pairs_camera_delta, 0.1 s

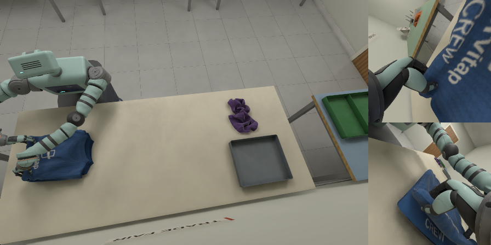R -924 121 1114, 20 40 89, 96 -27 -9, 13, tips 13 27 105, 17 53 105, 3 53 105. L -887 291 1042, -4 65 76, 98 -13 16, 11, tips 13 -28 104, 18 -52 105, 4 -53 105. Base. Camera 1202, 6 -40 -92

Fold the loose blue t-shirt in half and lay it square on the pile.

R: position x=-3 y=+0 z=-1 grip=+12 thumb thumb_x=-1 thumb_y=-6 thumb_z=+0 index index_x=+1 index_y=+4 index_z=+0 middle middle_x=+0 middle_y=+4 middle_z=+0 | L: position x=-3 y=+0 z=-2 rotation rx=-0.3 ry=-0.6 rz=+0.3 grip=+14 thumb thumb_x=-1 thumb_y=+9 thumb_z=+0 index index_x=+0 index_y=-6 index_z=+0 middle middle_x=+0 middle_y=-5 middle_z=+0 | base forward=+0 left=+0 turn_left=+0.0
